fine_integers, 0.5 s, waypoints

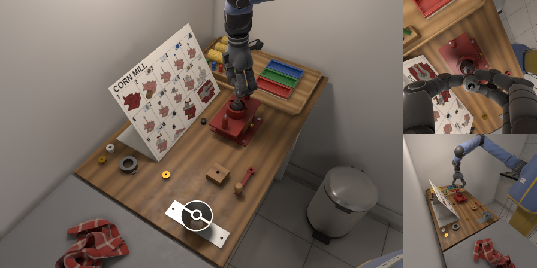R 760 -262 176, -10 -4 -99, -97 25 9, 18, tips 0 -23 159, 15 18 159, -15 17 160. Base. Camera 221 301 873, 51 -39 -77, -60 -80 0
75951,-26205,17645,18660,-23931,-458,1771,0,-2297,15906,1517,1775,15939,-1517,1673,15973,0,0,0

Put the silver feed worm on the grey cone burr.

75927,-26251,13131,18179,-24296,-464,204,0,-1996,15704,1517,1558,15837,-1517,1465,15865,5,-2,-6
